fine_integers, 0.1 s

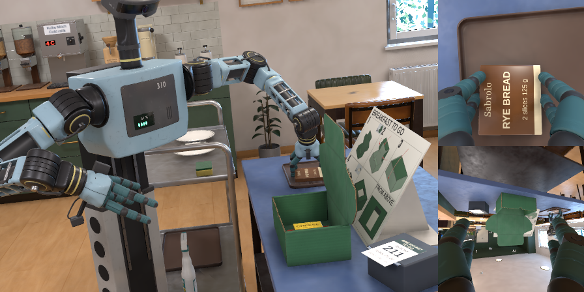R 392 -300 1085, 34 78 -53, -91 40 0, 112, tips 19 -66 131, 19 66 131, -19 66 131, -19 -66 131. L 264 533 878, -26 36 -90, 81 59 0, 74, tips 19 46 132, 19 -44 133, -19 -54 132, -19 52 132. Base. Camera 1302 -985 1511, -67 69 -27, 74 67 -10
39162,-30017,108500,-12025,18461,6679,11170,1858,-6601,13109,1857,6596,13110,-1857,6592,13112,-1857,-6598,13110,26374,53263,87849,-12299,-24269,-2881,7393,1857,4634,13250,1857,-4379,13325,-1857,-5408,13202,-1857,5206,13168,0,0,0

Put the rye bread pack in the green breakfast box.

39145,-30016,108506,-12019,18457,6687,11170,1858,-6583,13116,1857,6567,13123,-1857,6567,13123,-1857,-6567,13123,26387,53267,87886,-12300,-24269,-2873,5188,1857,3839,13264,1857,-3100,13275,-1857,-3035,13201,-1857,2922,13163,13,12,-3
